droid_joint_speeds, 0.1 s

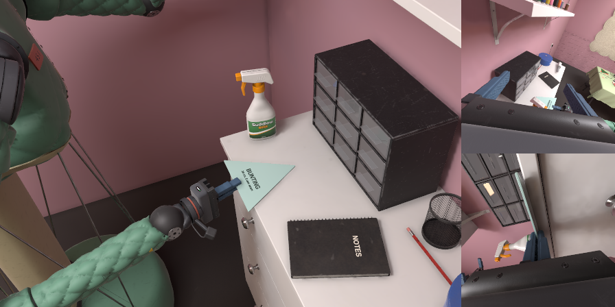R joints -32 24 1 131 20 -6 91, 531 -297 3, 97 26 0, 0 0 -100, 2. L joints 57 30 -33 124 -104 65 8, 680 -19 479, 34 -88 -33, -93 -37 4, 110. Torso joints 725. Camera 340 -1100 902, 16 71 -69, 94 -32 -10

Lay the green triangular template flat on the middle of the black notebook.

[0.00, 0.02, 0.04, 0.05, 0.03, -0.05, 0.02, 1.00, 0.00, 0.00, 0.00, 0.00, 0.00, 0.00, 0.00, 0.00, 0.001]
